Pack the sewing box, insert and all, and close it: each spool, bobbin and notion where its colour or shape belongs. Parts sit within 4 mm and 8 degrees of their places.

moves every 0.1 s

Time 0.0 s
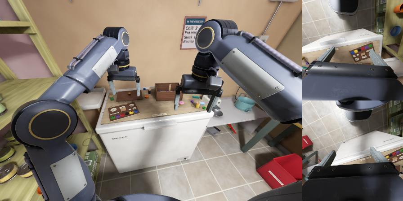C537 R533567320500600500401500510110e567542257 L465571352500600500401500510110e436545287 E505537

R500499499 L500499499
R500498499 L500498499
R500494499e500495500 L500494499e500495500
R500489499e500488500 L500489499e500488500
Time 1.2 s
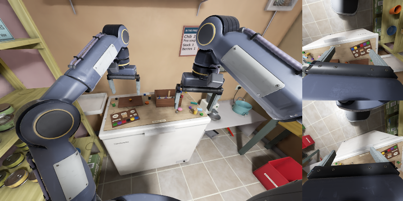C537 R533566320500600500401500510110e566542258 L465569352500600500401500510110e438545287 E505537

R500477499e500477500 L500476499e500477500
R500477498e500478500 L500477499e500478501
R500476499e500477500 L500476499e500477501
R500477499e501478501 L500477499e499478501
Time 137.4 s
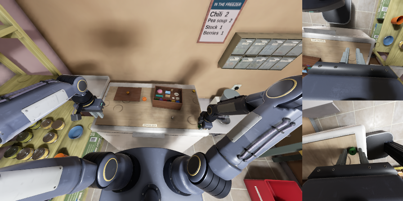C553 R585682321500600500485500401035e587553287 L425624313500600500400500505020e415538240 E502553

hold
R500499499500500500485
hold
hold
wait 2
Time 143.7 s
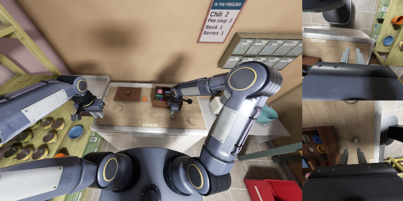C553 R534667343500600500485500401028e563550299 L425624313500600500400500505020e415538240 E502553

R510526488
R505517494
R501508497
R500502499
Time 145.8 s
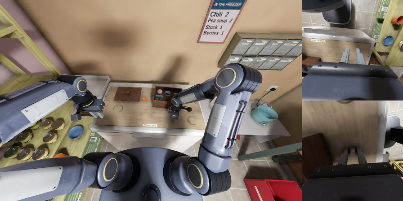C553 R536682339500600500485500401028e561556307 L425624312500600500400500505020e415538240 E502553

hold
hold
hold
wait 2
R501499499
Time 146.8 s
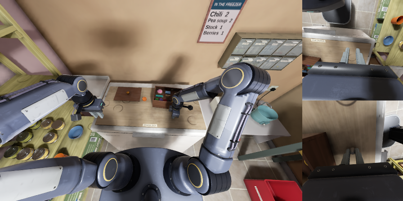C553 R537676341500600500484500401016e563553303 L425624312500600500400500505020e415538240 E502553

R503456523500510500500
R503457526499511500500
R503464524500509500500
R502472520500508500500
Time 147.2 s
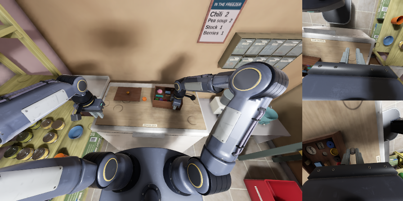C553 R538659351500600500470500405016e565549297 L425624313500600500400500505020e415538240 E502553

R503482522500509500500
R504491527500511500500
R505498534500514500500
R505501541500517500500
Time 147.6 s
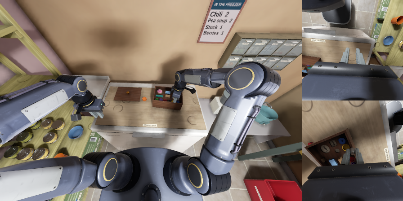C553 R539654362500600500455499411016e563552301 L425624313500600500400500505020e415538240 E502553

R505502540501516500500
R505502534501514499500
R504501523501510499500
R502501514500506500500
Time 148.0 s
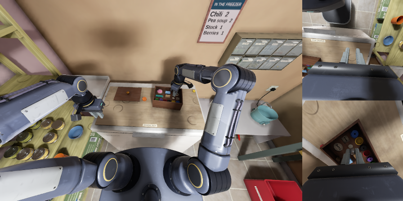C553 R541655376500600500438500421016e560559310 L425624312500600500400500505020e415538239 E502553

R501500506
hold
R500499499501500500500
hold
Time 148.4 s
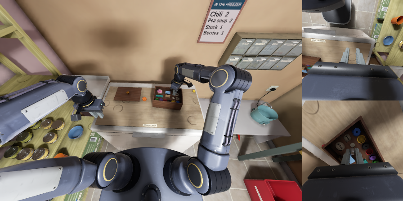C553 R541655378500600500437500423016e560560311 L425624312500600500400500505020e415538239 E502553

hold
R501506499
R501513499
R500520499
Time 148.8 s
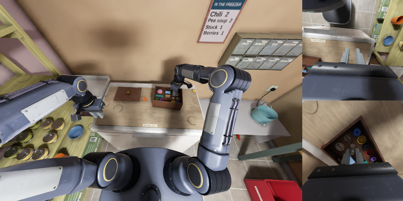C553 R542657378500600500436500423016e560561312 L425624312500600500400500505020e415538240 E502553

R500521499
R500518498
R501511499
R500508499
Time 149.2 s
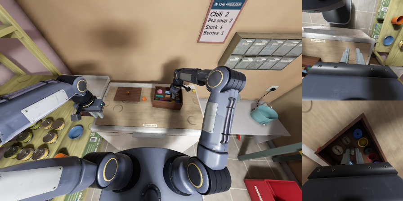C553 R542665378500600500437500423016e559564314 L425624312500600500400500505020e415538239 E502553

R500506499
hold
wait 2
R501499499500500500510
R501499499500500500508
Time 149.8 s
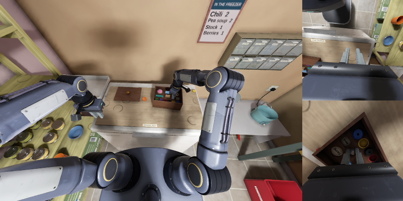C553 R542667378500600500437500423016e559565315 L425624312500600500400500505020e415538239 E502553

hold
hold
hold
hold
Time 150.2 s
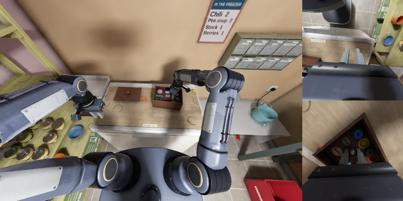C553 R542667378500600500437500423024e559565315 L425624312500600500400500505020e415538239 E502553

R500496499
R500489499
R501479501501501500500
R502472503501502500500
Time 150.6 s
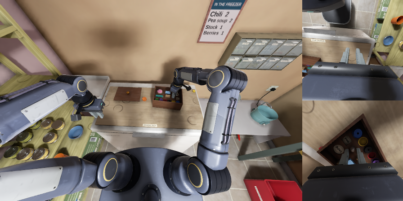C553 R542661379500600501436501423024e559563313 L425624312500600500400500505020e415538239 E502553

R505475507501506501511
R509486514501512502500
R514495519501516502500
R516499523502517502500
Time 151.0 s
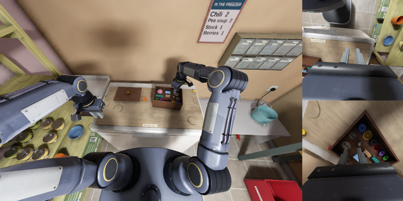C553 R545656384498600502426500433030e560563313 L425624312500600500400500505020e415538240 E502553

R516499523502518502500
R516499524503519502500
R515499523503519501500
R516499523503518501500
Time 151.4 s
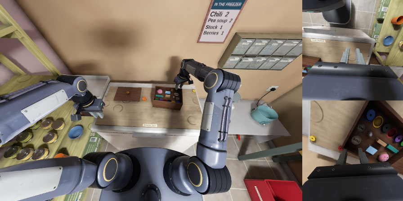C553 R552656395497600506409500458035e560569317 L425624312500600500400500505020e415538239 E502553

R515499523503517501500
R515499522503517501500
R512500518503514501500
R510501513502511500500
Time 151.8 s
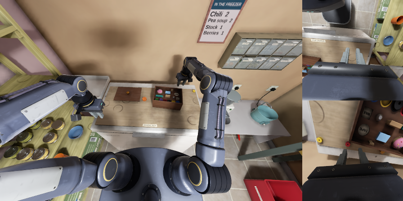C553 R558656404497599511402500479035e560576321 L425624312500600500400500505020e415538239 E502553

R507509510501508500500
R507522510502508500500
R508533510502508500500
R508536510502509500500
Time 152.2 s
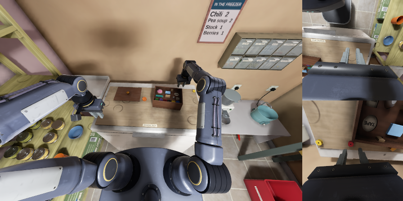C553 R561664408499599513401500489035e560583325 L425624312500600500400500505020e415538239 E502553

R506531508501507500500
R504521506501505500500
R502511503
R502503500501501500500
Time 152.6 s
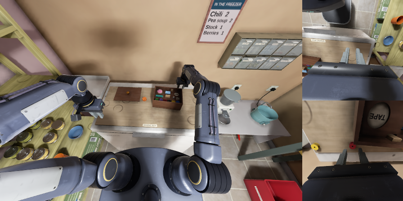C553 R563674411500599514400500497035e559591328 L425624312500600500400500505020e415538239 E502553

hold
R500499499
hold
R500498499500501500500
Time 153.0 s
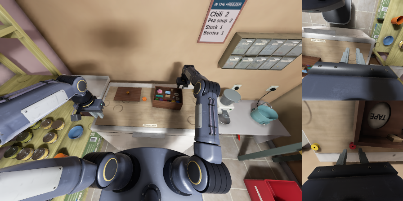C553 R563674411500599514400500497035e560591328 L425624312500600500400500505020e415538239 E502553

R500496499500503500500
R500493498500506500500
R500490498500509500500
R500491498500510500500
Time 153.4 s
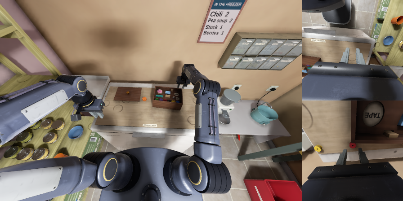C553 R563671411501599514400500507035e559589328 L425624312500600500400500505020e415538239 E502553

R499496499500508500500
R499505499500506500500
R500516499
R501522499
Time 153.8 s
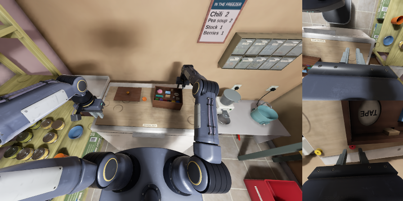C553 R563675411502599513401500514035e558590328 L425624312500600500400500505020e415538239 E502553

R501522499
R500516499
R500510499
R500504498
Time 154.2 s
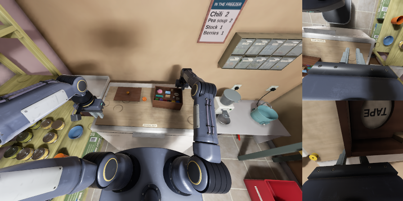C553 R563681411502599514401500514035e558594329 L425624312500600500400500505020e415538239 E502553

R500501498
hold
hold
R500499500500501500485
hold
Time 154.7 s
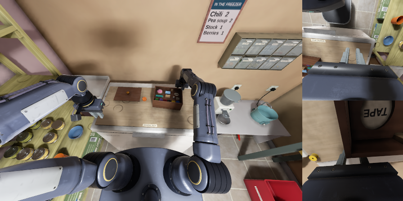C553 R562682411502599514401500515035e558595330 L425624312500600500400500505020e415538239 E502553

hold
hold
hold
hold
R500495498500499500500
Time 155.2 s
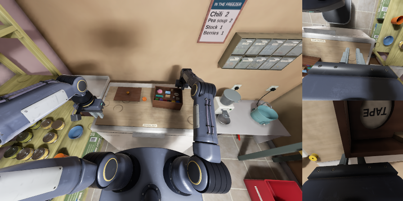C553 R562682411502599513401500515023e558595330 L425624312500600500400500505020e415538239 E502553

R500486497
R497472495501496500500
R492458492501491500500
R488450487500486500500
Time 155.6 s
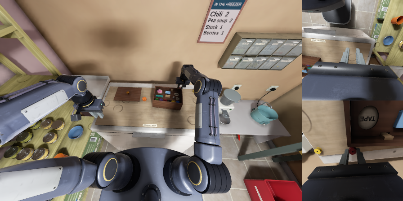C553 R561672409501599514400500509023e558586327 L425624312500600500400500505020e415538239 E502553

R485448484500483500500
R484458482500482500500
R483472482499481500500
R482486481499480500500
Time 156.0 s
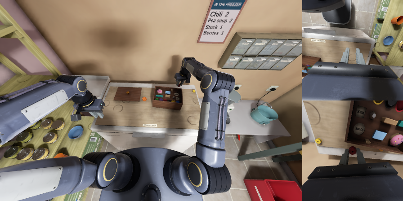C553 R554654402497599514402500480023e559572320 L425624312500600500400500505020e415538239 E502553

R482495481500479500500
R482499480500479500500
R483500481500480500500
R483499481500480500500
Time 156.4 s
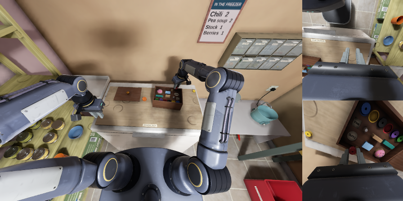C553 R546654394494599513412501452023e560566315 L425624312500600500400500505020e415538239 E502553

R483499481500481500500
R482500481500480501500
R483501481499480500500
R484500481500480500500
